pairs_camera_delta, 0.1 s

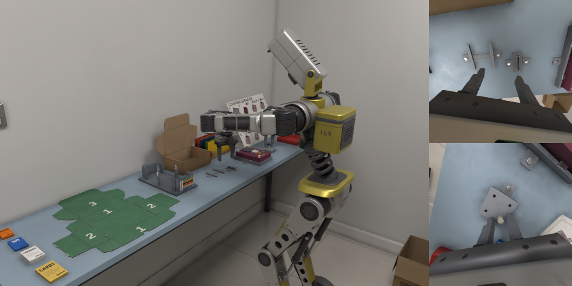R 328 13 2142, 0 95 32, -100 3 -9, 27. L 59 73 1805, -1 95 32, 86 -16 49, 66. Base. Camera 727, 0 -95 -32

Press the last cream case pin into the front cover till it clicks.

R: position x=+0 y=+0 z=+0 grip=-27 | L: position x=+0 y=+0 z=+0 | base forward=+0 left=+0 turn_left=+0.0
